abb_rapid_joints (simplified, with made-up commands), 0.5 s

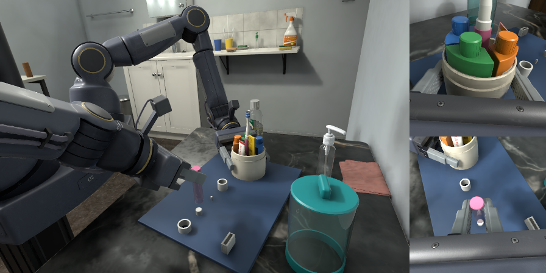R joints 50 53 52 136 27 -22 77, 414 -78 105, 49 58 -64, 76 -65 -1, 18. L joints 29 64 9 101 82 50 9, 513 92 43, 42 -87 -26, -90 -43 0, 89. Torso joints 417. Base. Camera 526 -466 365, -20 89 -41, 98 18 -8
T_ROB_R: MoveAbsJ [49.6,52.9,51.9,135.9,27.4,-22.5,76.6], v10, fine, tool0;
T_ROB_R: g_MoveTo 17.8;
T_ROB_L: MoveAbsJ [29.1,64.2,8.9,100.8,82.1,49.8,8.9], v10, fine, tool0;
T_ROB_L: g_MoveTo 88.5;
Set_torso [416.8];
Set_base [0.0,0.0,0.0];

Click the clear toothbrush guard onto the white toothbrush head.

T_ROB_R: MoveAbsJ [22.5,36.9,48.7,126.7,54.9,-18.8,79.5], v300, fine, tool0;
T_ROB_R: g_MoveTo 9.0;
T_ROB_L: MoveAbsJ [29.1,64.2,8.9,100.8,82.2,49.6,8.9], v10, fine, tool0;
T_ROB_L: g_MoveTo 81.0;
Set_base [0.0,0.1,0.0];
